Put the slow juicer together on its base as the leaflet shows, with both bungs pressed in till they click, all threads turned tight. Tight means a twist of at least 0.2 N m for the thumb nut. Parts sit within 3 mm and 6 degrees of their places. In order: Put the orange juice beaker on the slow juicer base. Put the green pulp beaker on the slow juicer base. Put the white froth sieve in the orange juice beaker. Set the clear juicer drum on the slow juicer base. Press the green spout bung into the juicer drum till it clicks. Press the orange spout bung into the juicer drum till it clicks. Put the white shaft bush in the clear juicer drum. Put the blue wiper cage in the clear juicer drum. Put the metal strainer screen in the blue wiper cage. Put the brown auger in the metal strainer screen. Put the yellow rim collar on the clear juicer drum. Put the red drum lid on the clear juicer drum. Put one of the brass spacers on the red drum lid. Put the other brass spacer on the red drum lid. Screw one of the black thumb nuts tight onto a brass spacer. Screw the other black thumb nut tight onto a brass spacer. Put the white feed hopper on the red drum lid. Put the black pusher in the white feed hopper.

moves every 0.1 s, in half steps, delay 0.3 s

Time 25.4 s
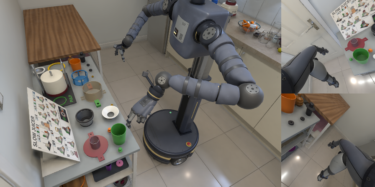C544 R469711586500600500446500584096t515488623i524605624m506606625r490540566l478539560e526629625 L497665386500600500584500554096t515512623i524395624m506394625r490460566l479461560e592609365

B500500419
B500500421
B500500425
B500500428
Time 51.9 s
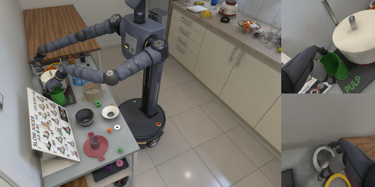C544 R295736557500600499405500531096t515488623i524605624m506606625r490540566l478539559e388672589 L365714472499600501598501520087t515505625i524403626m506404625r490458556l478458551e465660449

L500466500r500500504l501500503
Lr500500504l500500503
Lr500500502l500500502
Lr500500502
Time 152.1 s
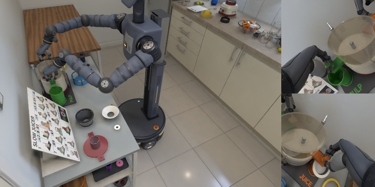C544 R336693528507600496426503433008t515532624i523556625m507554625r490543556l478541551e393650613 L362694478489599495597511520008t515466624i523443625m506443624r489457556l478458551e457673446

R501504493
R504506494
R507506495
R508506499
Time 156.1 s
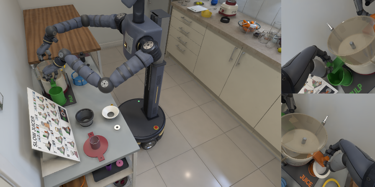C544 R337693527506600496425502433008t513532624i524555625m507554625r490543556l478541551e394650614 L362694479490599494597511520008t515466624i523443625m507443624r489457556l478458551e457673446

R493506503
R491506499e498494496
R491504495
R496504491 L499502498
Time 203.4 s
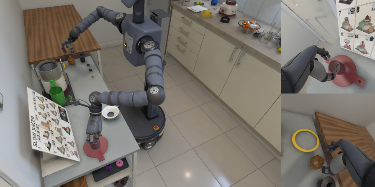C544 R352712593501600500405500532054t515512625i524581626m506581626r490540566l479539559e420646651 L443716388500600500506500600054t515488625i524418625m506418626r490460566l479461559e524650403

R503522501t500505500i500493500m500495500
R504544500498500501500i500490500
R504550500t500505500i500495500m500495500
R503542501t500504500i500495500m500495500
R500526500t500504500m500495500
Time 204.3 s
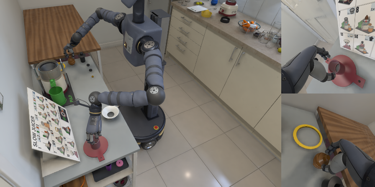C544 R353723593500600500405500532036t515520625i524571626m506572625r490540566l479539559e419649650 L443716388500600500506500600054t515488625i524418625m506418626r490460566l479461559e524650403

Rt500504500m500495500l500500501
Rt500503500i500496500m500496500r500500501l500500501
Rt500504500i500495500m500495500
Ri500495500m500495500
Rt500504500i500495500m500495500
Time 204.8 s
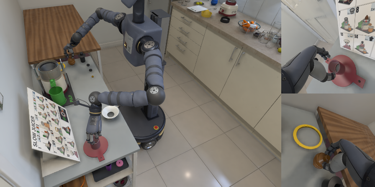C544 R353723593500600500405500532026t515526624i524566626m506567625r490540566l479539560e419649650 L443716388500600500506500600054t515488625i524418625m506418626r490460566l479461559e524650403

Rt500504500i500495500m500495500
Rt500504500i500494500m500495500
Rt500502499i500498499m500499499
Rt500509497i499496498m500497498r500500498l500500498
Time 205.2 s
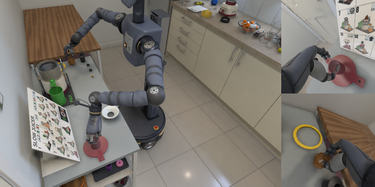C544 R353723593500600500405500532016t515530624i524561626m506561625r490540566l479539560e419649650 L443716388500600500506500600054t515488625i524418625m506418626r490460566l479461559e524650403

Rt501515495i498494497m500494497r500500497
Rt502517495i498493497m499493497l501500497
R502496499i499492497m499492496r500500497
R500484500r500500497l501501497
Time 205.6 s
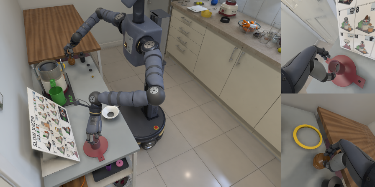C544 R353723593500600500405500532013t515532624i524559625m506560625r490540565l479539559e419649650 L443716388500600500506500600054t515488625i524418625m506418626r490460566l479461559e524650403

R500468500r500500497
R500448500t501515495m500493497r500500497l500500498
R501428497r500500497l500500498
R500408494
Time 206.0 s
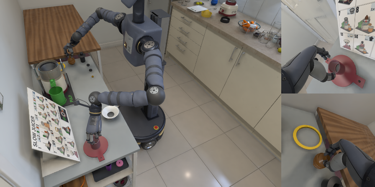C544 R353720593500600500405500532012t516532624i524559625m506559625r490540561l479540555e419648650 L443716388500600500506500600054t515488625i524418625m506418626r490460566l479461559e524650403

R499396487500498500500r500501497l500501498
R497392482500492500500
R496392476500486500500
R496396465500482500500r499501499l500501499e482484488
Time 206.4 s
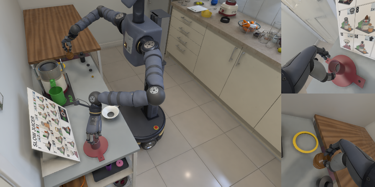C544 R353701591500600499405500531012t515532624i524559625m506560625r491540558l479540553e421644652 L443716388500600500506500600054t515488625i524418625m506418626r490460566l479461559e524650403

R494402453500480500500e469482478
R492410438500478500500e460490467
R492418428500476500500r500501499e451494455
R491432415500474500500e446490447
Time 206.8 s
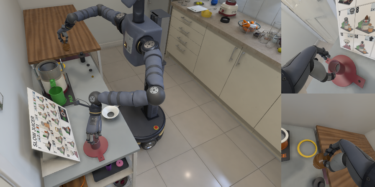C544 R352678584500600499402500519012t515532624i524559625m506560625r490542557l478541552e417641649 L443716388500600500506500600054t515488625i524418625m506418626r490460566l479461559e524650403

R492442408501474502500
R496450402501474502500
R504454399500474500500
R510460398498474501500
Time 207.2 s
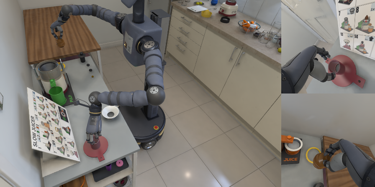C544 R350663566499600500400499500012t515532624i524559625m506560625r490542556l478542551e406639637 L443716388500600500506500600054t515488625i524418625m506418626r490460566l479461559e524650403

R515468399498474501500
R512484398498474501500
R504502394498474501500e471496430
R495516394501476502500e474500426
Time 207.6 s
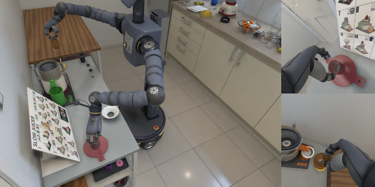C544 R352654544499600500402499480012t515532624i524559625m506560625r490542556l478542551e396636621 L443716388500600500506500600054t515488625i524418625m506418626r490460566l479461559e524650403

R491520394501478502500e477504423
R488520397498482501500e482502419
R487516406498486501500
R490506428498490501500
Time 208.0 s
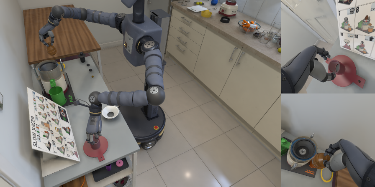C544 R351657520499600500407499462012t515532624i524559625m506560625r490542556l478542551e390636604 L443716388500600500506500600054t515488625i524418625m506418626r490460566l479461559e523649404

R494498453
R498498479
hold
hold
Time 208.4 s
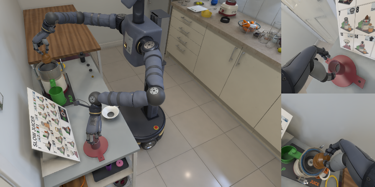C544 R349659504499600499411499455012t515532624i524559625m506560625r490542556l478542551e388636591 L443717388500600500506500600054t515488625i524418625m506418626r490460566l479461559e524650403

hold
R501516502
R501538502
R501556502
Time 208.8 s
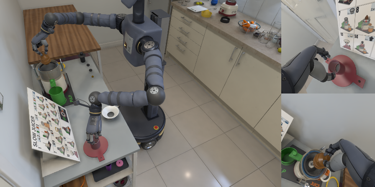C544 R349659503499600499411499455012t515532624i524559625m506560625r490542556l478542551e388636590 L443716388500600500506500600054t515488625i524418625m506418626r490460566l479461559e524650403

R498560501
R500554500
R501544502
R501532502e501506508
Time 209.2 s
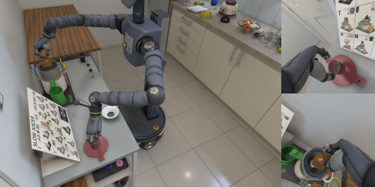C544 R349670503499600499411499455012t515532624i524559625m506560625r490542556l478542551e388642592 L443716388500600500506500600054t515488625i524418625m506418626r490460566l479461559e524650403

R500522500e501506502
Re501504502
R502502499
hold
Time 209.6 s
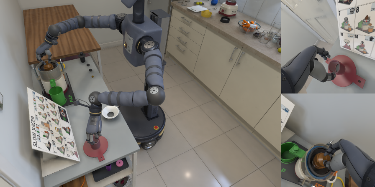C544 R349677503499600499410499455012t515532624i524559625m506560625r490542556l478542551e389645593 L443716388500600500506500600054t515488625i524418625m506418626r490460566l479461559e524650403

hold
hold
hold
R500506500
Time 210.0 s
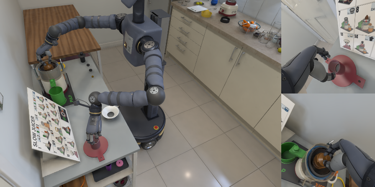C544 R349678503499600499411499455012t515532624i524559625m506560625r490542556l478542551e389645593 L443717388500600500506500600054t515488625i524418625m506418626r490460566l479461559e524650403

R500514500
R501516502t502515495i498491497l500500499
R501514502
hold
hold
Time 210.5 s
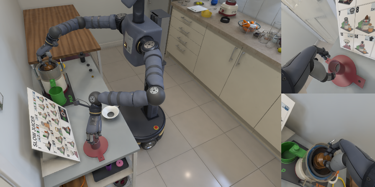C544 R349680503499600499411499455012t515532624i524558625m506560625r490542556l478542551e389647593 L443717388500600500506500600054t515488625i524418625m506418626r490460566l479461559e524650403

hold
R500500500t501512497i498493498m500494498
Rt500504499i499498499m500498499
Rt500499500i500501500m500501500
Rt500498500i500502500m500502500
Rt500497500i500503500m500503500
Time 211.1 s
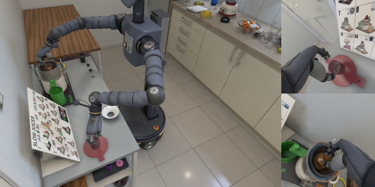C544 R349681503499600499411499455014t515531624i524559625m506560625r490542556l478542551e389647593 L443716388500600500506500600054t515488625i524418625m506418626r490460566l479461559e524650403

Rt500496500i500504500m500504500
Rt500492500i500510500m500509500r500500503l500499503
Rt500494500r500499504
Rr500498507l501498506
Rr500499504l501499503
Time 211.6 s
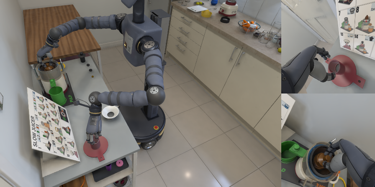C544 R349681503499600499411499455024t515527624i524565625m506566625r490542556l478541551e389647593 L443716388500600500506500600054t515488625i524418625m506418626r490460566l479461559e524650403

R500496500m500501500r500500504
R500482500r500500502l500500502
R501466502r500500502
R499460513r500500502
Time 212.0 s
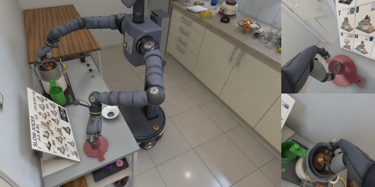C544 R349681503499600499411499455033t515523624i524571625m506571625r490541562l479540556e389647593 L443716388500600500506500600054t515488625i524418625m506418626r490460566l479461559e524650403

R497462529r500500502l500500502
R492474560
R488492587r500499501
R485516601l501500501e521506587
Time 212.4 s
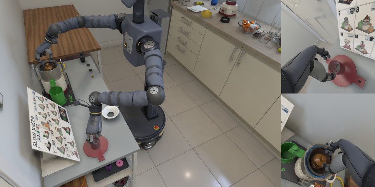C544 R349673506499600499411498455034t515523624i524571625m506571625r490541565l478539558e389644595 L443717388500600500506500600054t515488625i524418625m506418626r490460566l479461559e524650403

R485534601e528510588
R489554593502498499500e532518584
R488566585e532518573
R489576578 Le502500499
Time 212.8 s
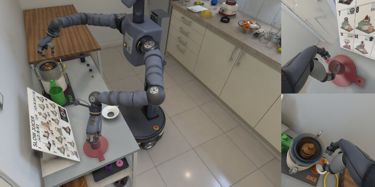C544 R346676526499600499410498455034t515523624i524571625m506571625r490540566l479539560e393645613 L443716388500600500506500600054t515488625i524418625m506418626r490460566l479461559e523649403

R490580576
R492582575
R492584575
R491582573
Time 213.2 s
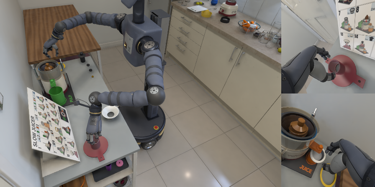C544 R343692544499600499411499455034t515523624i524571625m506571625r490540566l479539560e401649629 L443716388500600500506500600054t515488625i524418625m506418626r490460566l479461559e524649403

R492582575
R492578579502500499500
R492572581
R492566579
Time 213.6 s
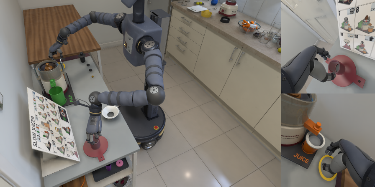C544 R341710560499600499411499455034t515523624i524571625m506571625r490540566l479539560e408652638 L443716388500600500506500600054t515488625i524418625m506418626r490460566l479461559e523649403

R493560577
R493544561
R493528542
R497514519
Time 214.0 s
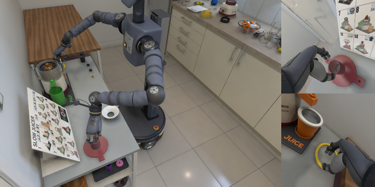C544 R339725578500600500411500454034t515523624i524571625m506571625r490540566l479539560e414653645 L443716388500600500506500600054t515488625i524418625m506418626r490460566l479461559e523649403

hold
hold
hold
R502512499t500501500i500499500m500499500
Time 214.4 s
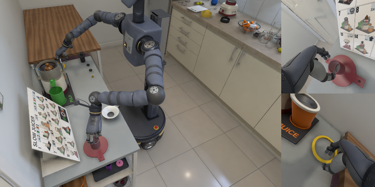C544 R339729583499600500411500455034t515523624i524571625m506571625r490540566l479539560e415653646 L443716388500600500506500600054t515488625i524418625m506418626r490460566l479461559e523649403

R502526499t500506499i499497499m500497499r500500499l500500499
R502536499t500501500i500499500m500499500r500501500l500499500
R501540497499502498500t500507499i500496499m500497499r500500499l500500499
R502536499t500499501i500499501m500499501r500500501l500500501
R500524500500500500500t500504500i500499500m500498500r500500499l500500499
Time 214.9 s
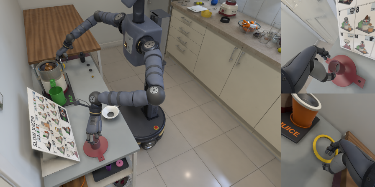C544 R339733583500600500411500455029t515525624i523569625m506570625r490540566l479539559e415655645 L443716388500600500506500600054t515488625i524418625m506418626r490460566l479461559e523649403

R500512500t500497501i500502501m500501501r500500501l500500501
Ri500501500m501500500
Rm500501500
hold
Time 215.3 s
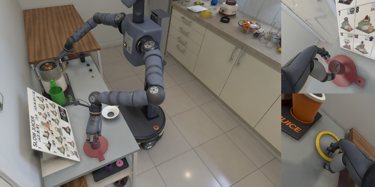C544 R339739583500600500411500455026t515527624i524568625m506568625r490540566l479539559e414657643 L443716388500600500506500600054t515488625i524418625m506418626r490460566l479461559e523649403

Rt500503500i500496500m500496500
R498500501t500504500
R496498502t500505500i500495500m500495500
Rt500505500i500495500m500495500
Rt500504500i500495500m500495500
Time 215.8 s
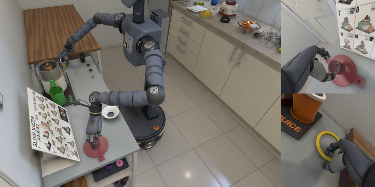C544 R339739583500600500411500455025t515527624i524567625m506567625r490540567l479539560e414657643 L443716388500600500506500600054t515488625i524418625m506418626r490460566l479461559e523649403

Rt500504500i500495500m500495500
Rt500504500i500495500m500495500
Rt500502500i500495500m500495500
Rt500505499i500498499m500498499r500500499l500500499
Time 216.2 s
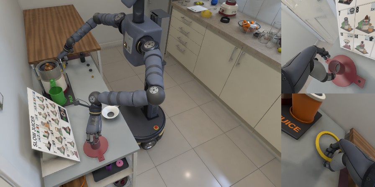C544 R338739583500600500411500455013t515533624i524560625m506561625r490540567l479539560e414657643 L443716388500600500506500600054t515488625i524418625m506418626r490460566l479461559e523649403

Rt501516494i499494497m499494496r500500497l500500498
R500498500t503527489i498490495m499490494l501500497
R500486500t503528488i497487495m499488494r500500497
R500470500i497486495m499487494r500500497l501501497
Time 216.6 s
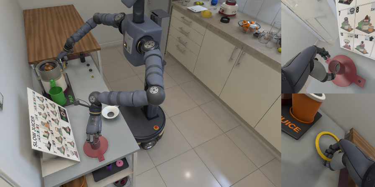C544 R338739583500600500411500455010t515533625i524558626m507558626r490540566l478539560e414657643 L443716388500600500506500600054t515488625i524418625m506418626r490460566l479461559e523649403

R502452499r500500497
R504434494r500500497l500500498
R505416487r500500497l500500498
R510404476
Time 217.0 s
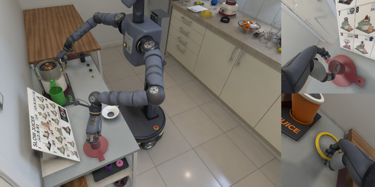C544 R339735583500600500411500455007t516536624i523558625m506558625r490540562l479540556e415655645 L443716388500600500506500600054t515488625i524418625m506418626r490460566l479461559e523649403

R517400467r500501497l500501498e504470509
R522404459e496472502
R524408453500498500500
R524412449501494497500r499501498l500501498
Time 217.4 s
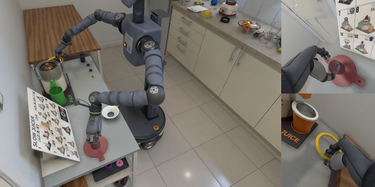C544 R340716580500600500411500455007t515536624i523558626m506558625r490540559l479540554e416649647 L443716388500600500506500600054t515488625i524418625m506418626r490460566l479461559e523649403

R524412447504484494500
R523414445505472491500
R522414443505468491500t502525489r500502499
R522416439505472491500
